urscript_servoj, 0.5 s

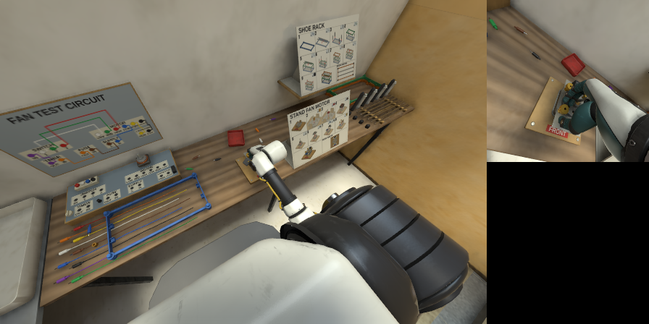R joints -4 16 110 9 -69 12, 422 -309 895, -1 0 -100, 99 -11 -1, 30, tips 15 24 124, 24 69 125, 6 69 125, -10 40 66, -21 39 60. Torso joints 459. Base. Head -29 55. Camera 53 -37 1553, 50 -28 -82, -49 -87 0
servoj([-0.0769, 0.2740, 1.9223, 0.1525, -1.2114, 0.2123])
rq_move(176)
set_thumb([0.015, 0.024, 0.124])
set_index([0.024, 0.069, 0.125])
set_middle([0.006, 0.069, 0.125])
set_ring([-0.010, 0.040, 0.066])
set_little([-0.021, 0.039, 0.060])
set_torso([0.459])
set_base([0.000, 0.000, 0.0000])
set_head([-0.5074, 0.9578])

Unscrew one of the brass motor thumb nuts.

servoj([-0.0695, 0.4545, 1.9035, 0.5927, -1.1703, -0.2042])
rq_move(212)
set_thumb([0.015, 0.031, 0.124])
set_index([0.024, 0.062, 0.126])
set_middle([0.006, 0.063, 0.125])
set_ring([-0.010, 0.040, 0.065])
set_base([0.000, 0.000, -0.0003])
